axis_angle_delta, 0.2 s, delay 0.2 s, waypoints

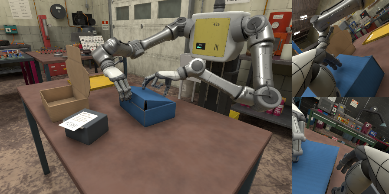R 737 -45 99, -12 28 -95, 24 94 24, 44, tips 14 21 134, 25 81 136, 7 81 135, -11 82 132. L 581 -14 93, 34 -34 -88, -63 62 -48, 93, tips 10 4 133, 26 -106 136, 7 -105 135, -11 -43 71. Base. Camera 1142 535 383, -63 -68 -38, -74 68 1

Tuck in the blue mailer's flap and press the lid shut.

right position: -0.3 0.1 0.1; rotation: -0.72 -0.68 0.13 0.2; gripper: 4.4; thumb: 0.0 0.0 -0.1; index: 0.0 0.0 0.0; ring: 0.0 0.0 0.0
left position: 0.0 0.0 0.0; rotation: -0.73 -0.48 -0.48 0.3; gripper: 9.2; thumb: 0.0 0.0 0.0; middle: 0.0 0.0 0.0; ring: 0.0 0.0 0.0
base: 0.1 -0.1 0.0
